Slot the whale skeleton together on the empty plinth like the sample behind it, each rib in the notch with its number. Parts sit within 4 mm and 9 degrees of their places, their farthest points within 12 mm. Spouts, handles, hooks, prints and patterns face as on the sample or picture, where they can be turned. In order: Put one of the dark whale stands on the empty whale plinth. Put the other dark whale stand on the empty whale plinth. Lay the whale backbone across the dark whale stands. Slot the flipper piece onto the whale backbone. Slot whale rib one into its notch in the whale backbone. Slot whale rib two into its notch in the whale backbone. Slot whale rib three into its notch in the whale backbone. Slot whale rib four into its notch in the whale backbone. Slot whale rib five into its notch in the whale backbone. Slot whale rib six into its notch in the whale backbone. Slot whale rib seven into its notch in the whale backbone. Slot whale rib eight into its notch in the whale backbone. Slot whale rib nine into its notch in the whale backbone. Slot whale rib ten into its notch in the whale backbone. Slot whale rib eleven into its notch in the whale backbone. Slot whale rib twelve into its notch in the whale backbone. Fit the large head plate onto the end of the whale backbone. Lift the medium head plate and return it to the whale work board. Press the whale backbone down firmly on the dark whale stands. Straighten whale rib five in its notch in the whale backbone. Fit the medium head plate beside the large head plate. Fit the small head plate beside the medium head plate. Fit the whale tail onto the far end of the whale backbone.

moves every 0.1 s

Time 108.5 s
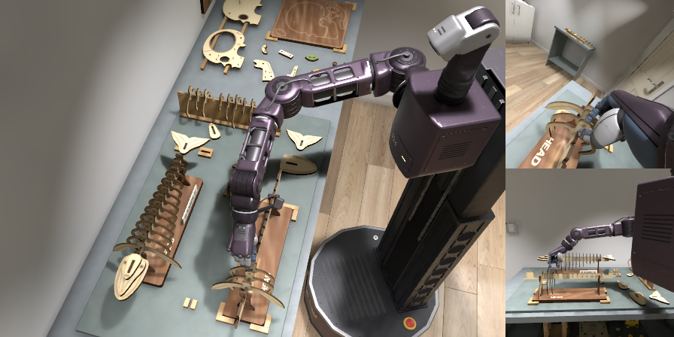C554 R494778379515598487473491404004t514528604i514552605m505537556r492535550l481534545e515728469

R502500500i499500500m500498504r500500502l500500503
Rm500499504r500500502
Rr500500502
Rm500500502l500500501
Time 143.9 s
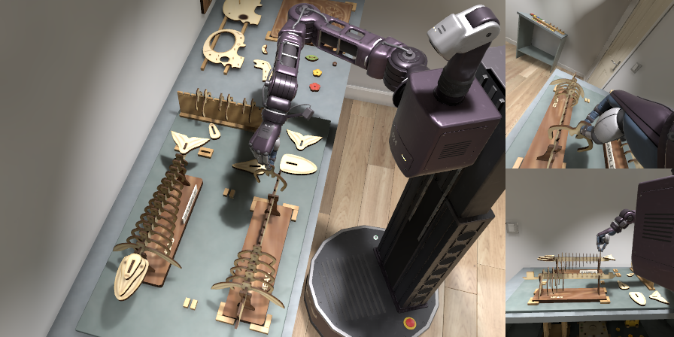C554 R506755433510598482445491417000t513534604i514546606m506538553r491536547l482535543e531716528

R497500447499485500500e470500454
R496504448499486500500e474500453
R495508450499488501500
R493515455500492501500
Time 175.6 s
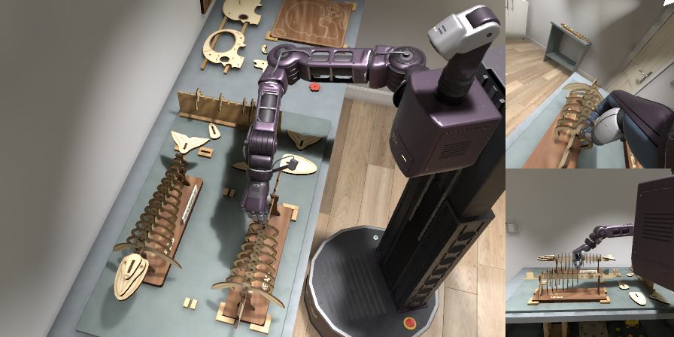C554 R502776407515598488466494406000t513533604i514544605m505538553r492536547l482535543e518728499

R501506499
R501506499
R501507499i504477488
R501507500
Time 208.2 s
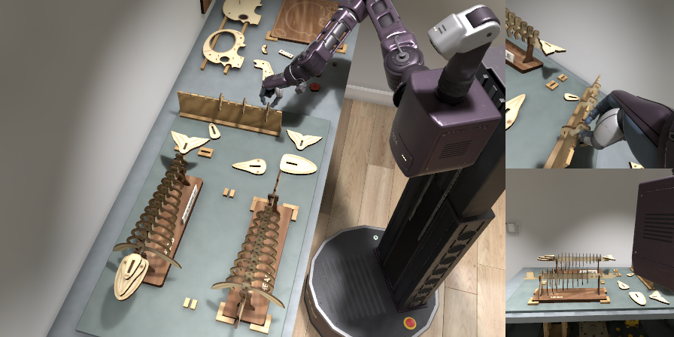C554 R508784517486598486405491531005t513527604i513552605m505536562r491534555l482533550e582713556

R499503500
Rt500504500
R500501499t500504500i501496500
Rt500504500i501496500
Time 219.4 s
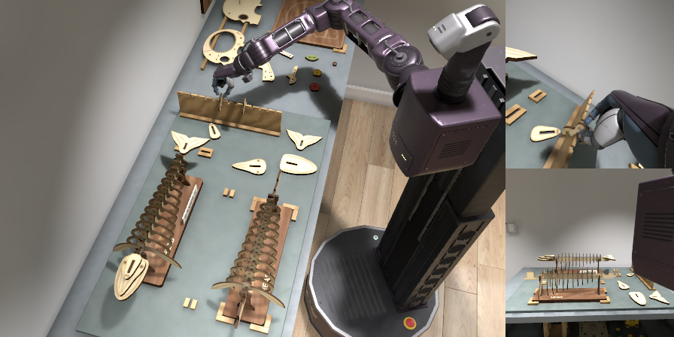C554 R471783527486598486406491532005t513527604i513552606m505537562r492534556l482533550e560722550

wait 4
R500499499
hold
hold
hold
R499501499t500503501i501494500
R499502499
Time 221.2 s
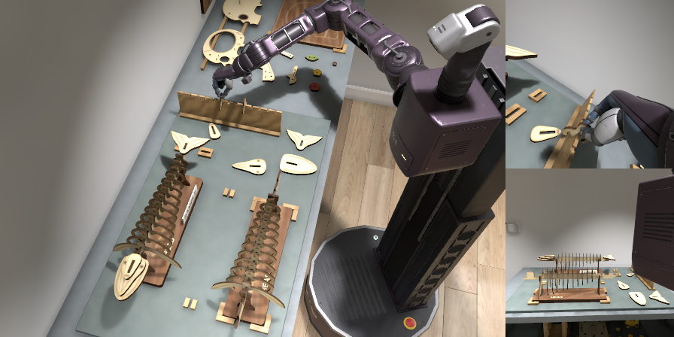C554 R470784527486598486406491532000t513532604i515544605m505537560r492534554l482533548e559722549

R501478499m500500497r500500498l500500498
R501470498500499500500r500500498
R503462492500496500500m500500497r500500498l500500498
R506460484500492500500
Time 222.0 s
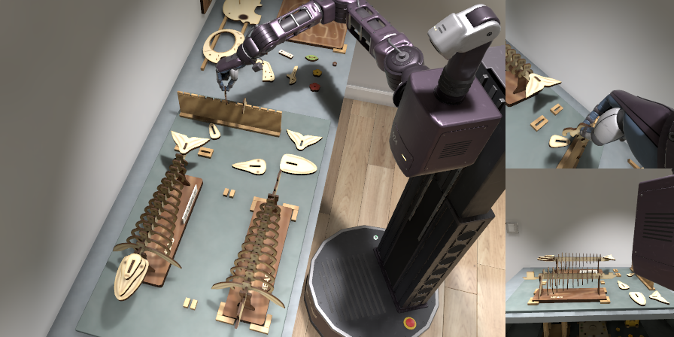C554 R476765514490598484401491509000t513532604i515544605m505537554r492533549l482534545e563718551

R514500461500480500500
R515500461500480500500
R515500461500480500500e493499498
R515500462499481500500r499501499e492498497
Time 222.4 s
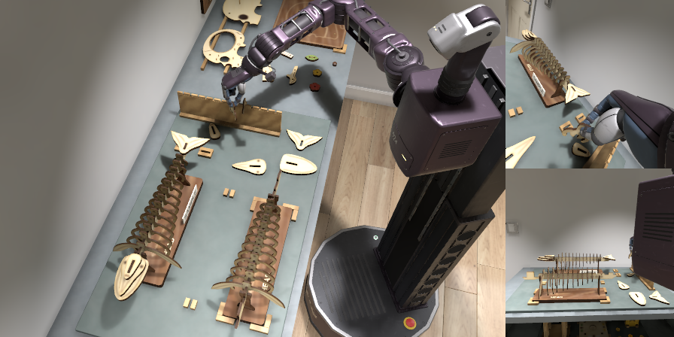C554 R482766497495598482402491480000t513532604i515544605m505538553r492534548l482535543e561718550

R514499462499481500500
R515500460500481499500
R516500461500481499500
R518500460500481500500
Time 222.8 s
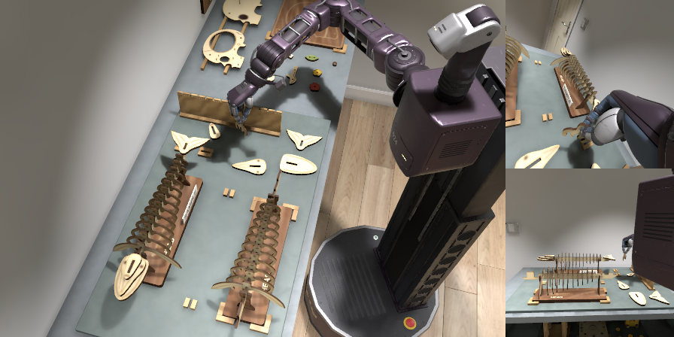C554 R488766482500598481411491454000t513532604i515544605m505538553r491535547l482535543e556719548

R519499460500481500500
R520500459500481500500
R521500458500481500500
R522500459499481500500t503510497r500501500
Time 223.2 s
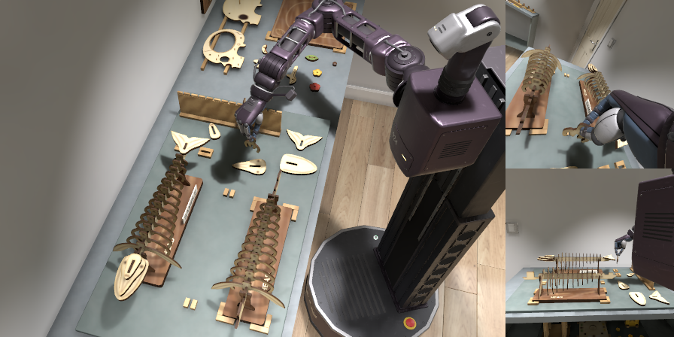C554 R496766465505598482427491432000t513532604i515544605m505538553r491535547l482535543e549721544

R524499458499481500500e480503485
R525500457500481500500e478503483
R524501457500481500500e476504479
R522503456500482500500
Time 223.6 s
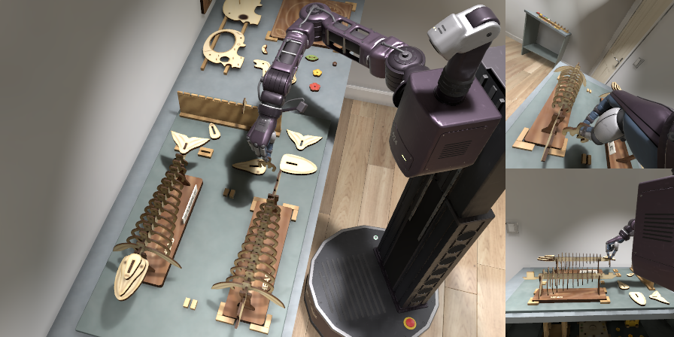C554 R506766448510598483449491415000t513532604i515544605m505538553r491536547l482535543e539723536

R514507458500486500500
R506511462500491500500
R500511471499495500500
R498509482
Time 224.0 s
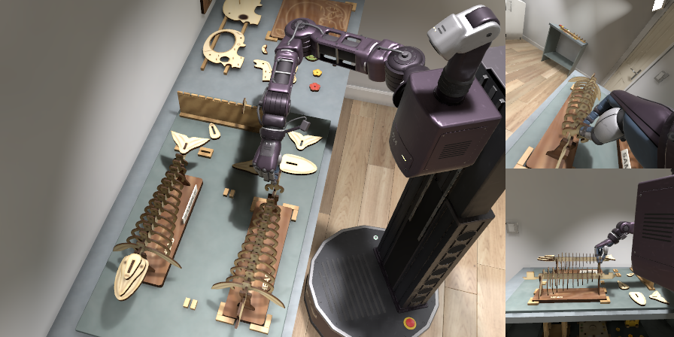C554 R509770432513598485462491408000t513532604i515544605m505538553r491536547l482535543e530727525

R499505492500500500500
hold
R501499499500500500500
hold
hold
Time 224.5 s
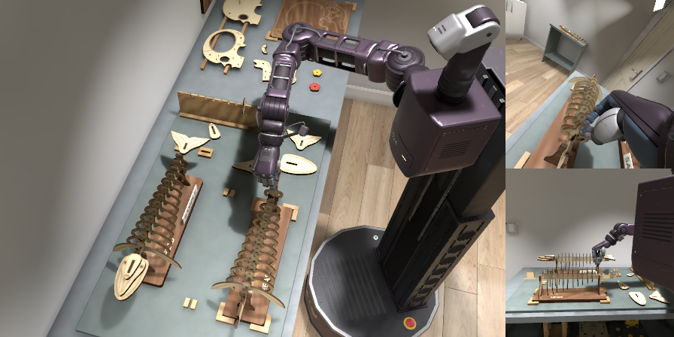C554 R509771430513598485463491408000t513532604i515544605m505538553r491536547l482535543e529728523

R500504499501501500500
R499507499503502501500
R500508499
R501506499
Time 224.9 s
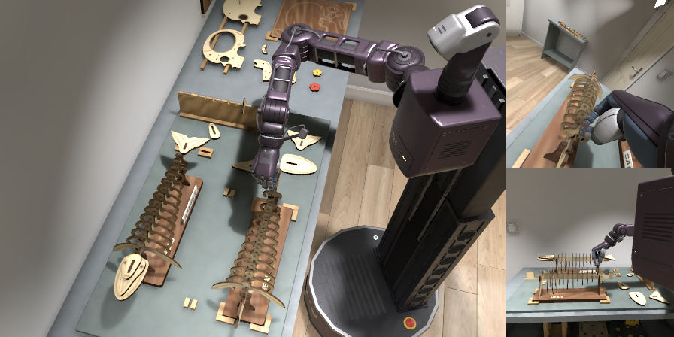C554 R508773430512598487461493408000t513532604i515544605m505538553r491536547l482535543e528729522

R501505500
R501505500
R501505499
R501505499
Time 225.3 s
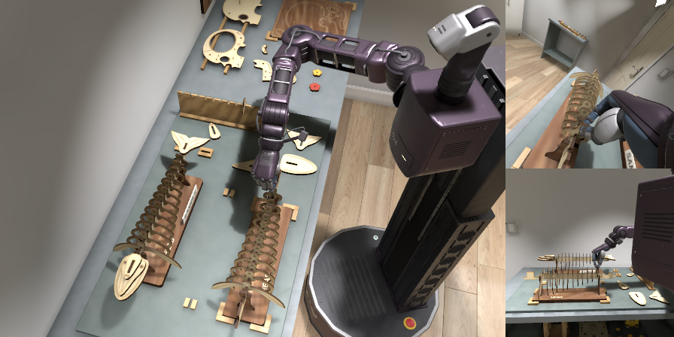C554 R508775430512598487461493408000t513532604i515544605m505538553r491536547l482535543e528730522

R501505499
hold
hold
hold
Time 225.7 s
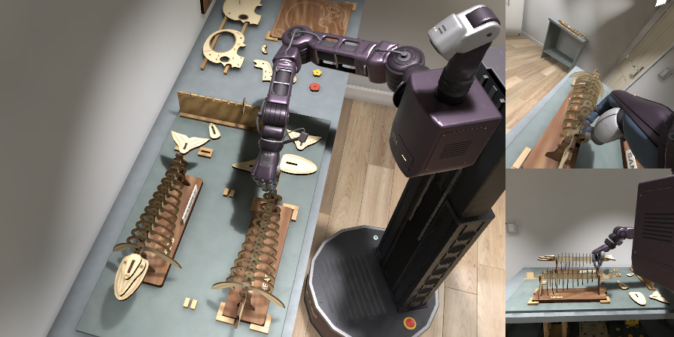C554 R508776430512598487461492408000t513533604i515544605m505538553r491536547l482535543e528730522

R501503500500501500500t504515494i502485493
R501505500499501500500t504517492i503482491
R501506500499501500500t504518492
R500507500
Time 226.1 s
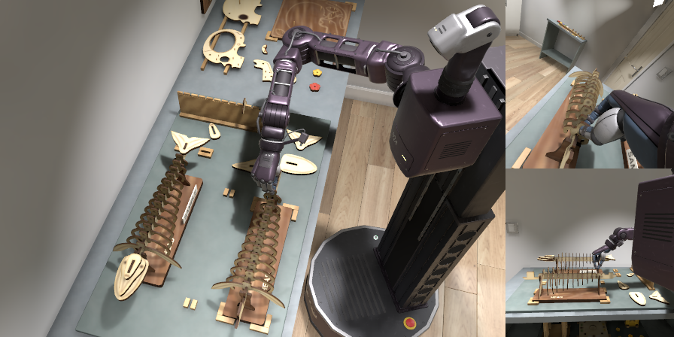C554 R508777431512598486460491409000t514533604i514544605m505538553r491536547l482535543e529731522

R500507499t503518493
R501506499
R501506499
R501507499
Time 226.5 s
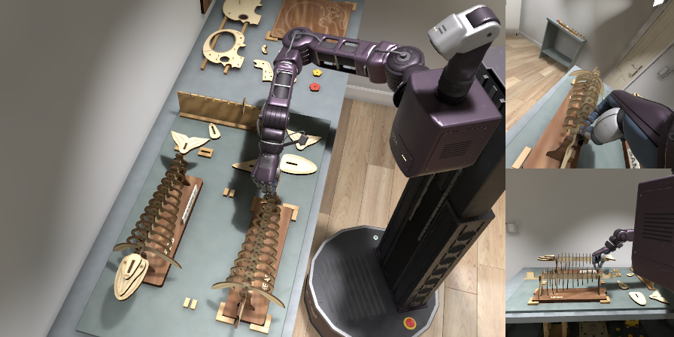C554 R508779430511598486460491409000t514533604i514543605m505538553r491536547l482535543e529732522

R501507499
R501507499
Rt502518492
hold
hold
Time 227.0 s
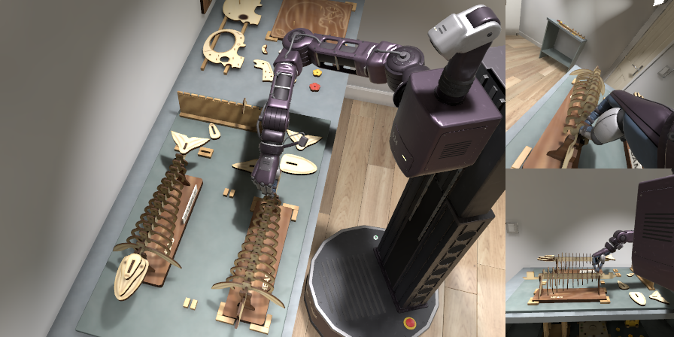C554 R508780430511598485460491409000t514533604i514544605m505538553r491536547l482535543e529733522

R501502499500496500500t501516494i503484493
R501502499500491500500t501514495i503485494
R500501499501489500500t501513495i503486494
R500501499501489500500t501512496i503487495e496495496
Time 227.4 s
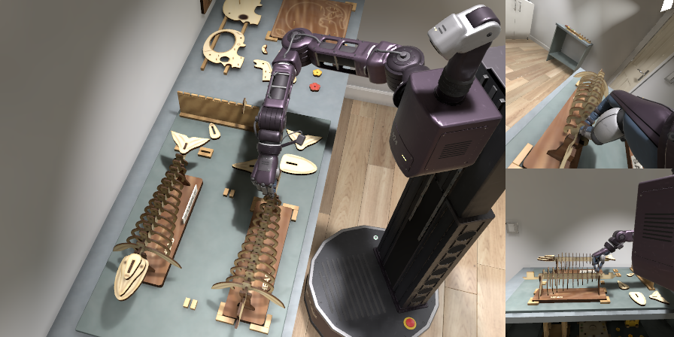C554 R508780430513598487469491405000t514533604i514544605m505538553r491536547l482535543e529732521

R501501499500489501500i502487495
R501500499500489501500t500511496i502488495
Ri498487494
R501500499i502488495
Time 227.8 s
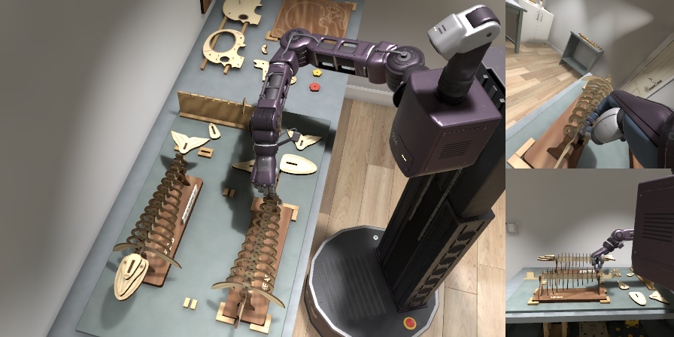C554 R508780430514598489482491402000t513533604i514544605m505538553r491536547l482535543e527731520

hold
Rt501511496
Rt501508498i502491497
R501500500t500503499i500497499
Rt500499500i500501500
R501500501t500497500i499503500
Rt500495500i499504500
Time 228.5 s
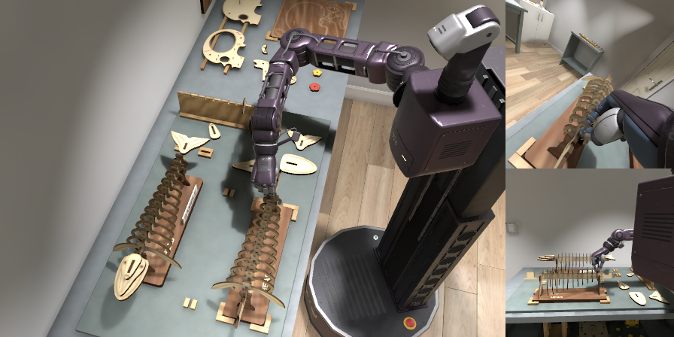C554 R508780431514598489482491402000t513531604i513547606m505538553r491536547l482535543e528731520

R501500501t500494500i499506499m500498503r500500501l501498502
Rt500497500i500506499m500499503r500498505l501498503
Ri500503499m500499506r500499504l500499504
Ri500501500m500500505l500499503
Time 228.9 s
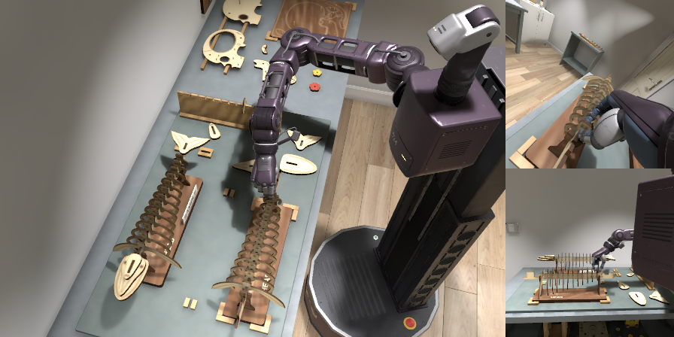C554 R508780431514598489482491402005t513527604i513552605m505536557r491534551l482533546e528731521

Rm500500503r500500502
R501499499m500500502l500500501
R501494499m500500502r500500502l500500501
R501487499l500500501
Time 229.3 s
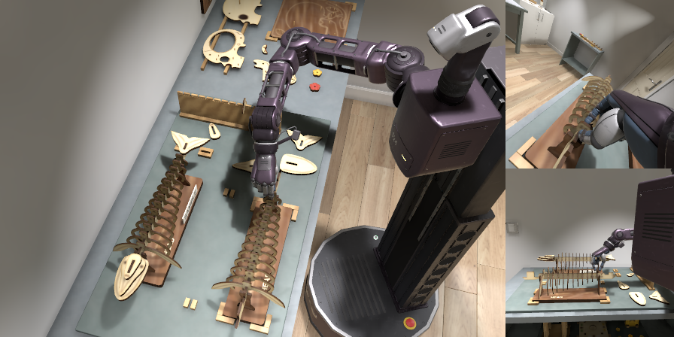C554 R508779431514598489482491402005t513527604i513552605m506536561r492534553l482533548e528731521

R500476501500501500500m500500502r500500502l501500501
R499468506500503500500l501500501
R495474518500509500500l501500501
R492487528500515500500r500500501l500500501
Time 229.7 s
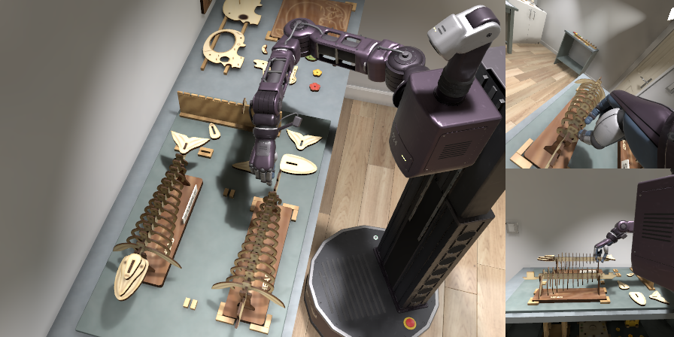C554 R507769436513598488473491404005t513527604i513552605m506536562r492534555l482533549e529726525

R489496534500518499500l500500501
R488498535500519499500r500499501
R489499534500519500500
R489499533500518500500e523492523
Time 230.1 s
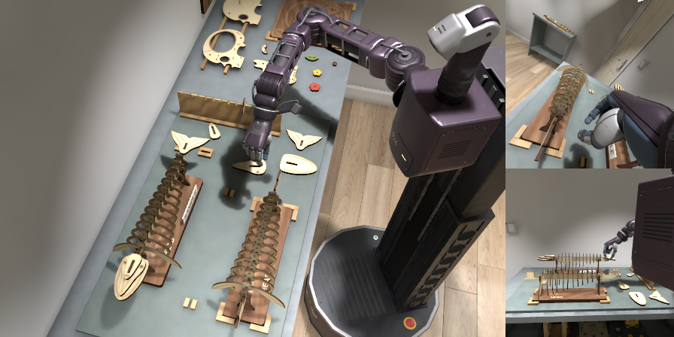C554 R502768451509598484448491415005t513527604i513552605m506536562r492534556l482533550e539724536

R489499534500518500500e523491521
R489499534500519500500
R490499534500519500500
R491499533500518500500
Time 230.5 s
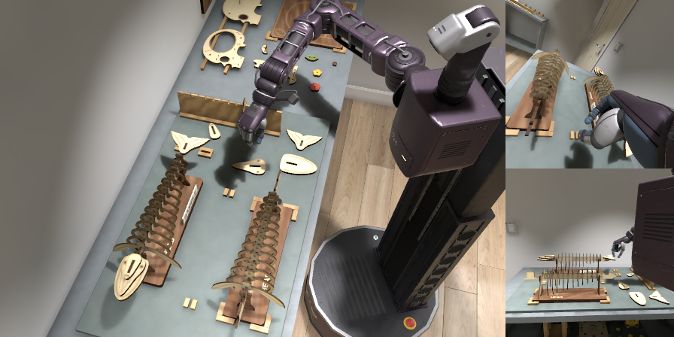C554 R497767465505598481427491432005t513527604i513552605m506536562r492533556l482533550e548721543

R492500533500518500500
R493501533500519500500
R494501533500519500500
R495501533500518500500
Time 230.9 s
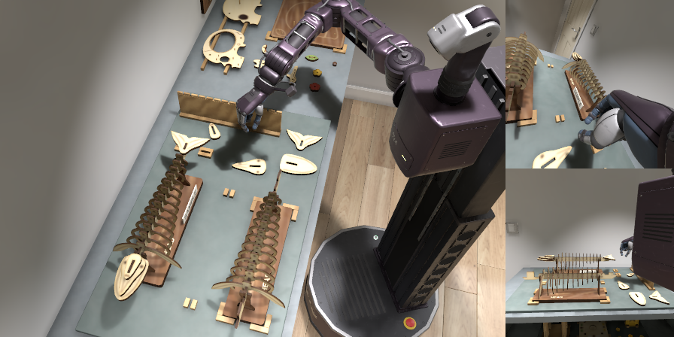C554 R494768480500598480412491454005t513527604i513552605m506536562r492533556l482533550e557719549

R496501533500518500500
R497502533500519500500
R498502533501519500500
R498502533501519500500
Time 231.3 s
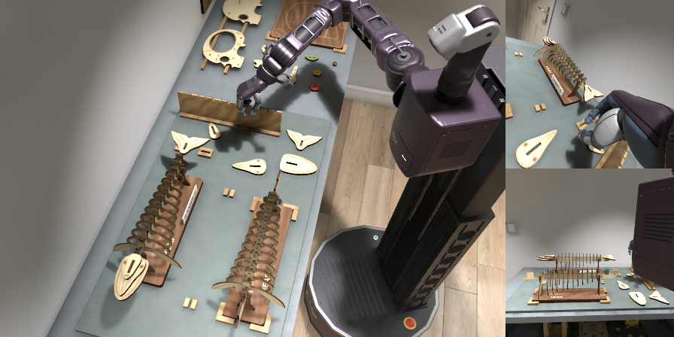C554 R492769494495598481403491479005t513527604i513552605m506536562r492533556l482533550e565717552

R498502533500519500500
R497503533500519500500
R497503533500518500500
R498503533501518500500
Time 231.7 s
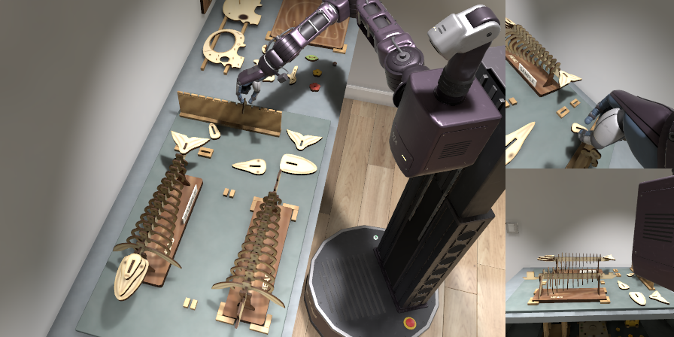C554 R491770508490598482401491506005t513527604i513552605m506536562r492533556l482533550e571715554

R498502532501519500500
R498503531500518500500
R498511524500514500500
R498519517501510500500
